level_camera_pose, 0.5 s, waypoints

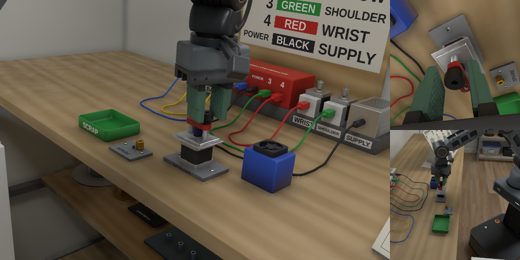R 34 210 632, -1 100 2, -89 0 -46, 29. Camera 1193, 3 36 93, 100 -7 0
R508553408499600502411500454029

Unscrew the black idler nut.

R508553408500600502401499516001
